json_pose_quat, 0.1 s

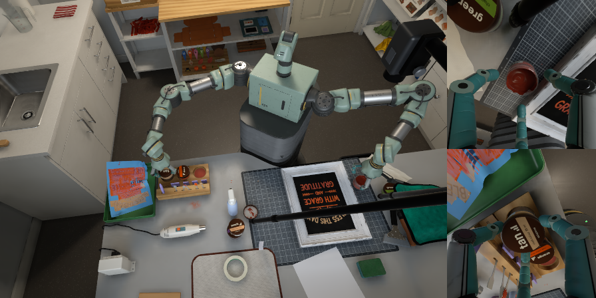R 598 -344 82, -1 -1 -100, -92 39 0, 64, tips 0 -41 146, 43 14 146, -25 24 144. L 144 524 63, 0 0 -100, 98 20 0, 85, tips 0 51 147, 44 -25 147, -44 -25 146. Base. Camera 945 308 1280, -43 -33 -84, -52 85 -7
{"right": {"position": [0.598, -0.344, 0.082], "rotation": [0.004, 0.550, -0.835, 0.001], "gripper": 0.064, "thumb": [0.000, -0.041, 0.146], "index": [0.043, 0.014, 0.146], "middle": [-0.025, 0.024, 0.144]}, "left": {"position": [0.144, 0.524, 0.063], "rotation": [0.001, -0.633, -0.774, 0.001], "gripper": 0.085, "thumb": [0.000, 0.051, 0.147], "index": [0.044, -0.025, 0.147], "middle": [-0.044, -0.025, 0.146]}, "base": [0.000, 0.000, 0.000]}

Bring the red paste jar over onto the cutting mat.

{"right": {"position": [0.600, -0.344, 0.061], "rotation": [0.003, 0.551, -0.835, 0.001], "gripper": 0.049, "thumb": [-0.001, -0.023, 0.142], "index": [0.015, 0.001, 0.137], "middle": [-0.008, 0.013, 0.137]}, "left": {"position": [0.144, 0.524, 0.038], "rotation": [0.000, -0.633, -0.774, -0.001], "gripper": 0.086, "index": [0.044, -0.026, 0.147]}}
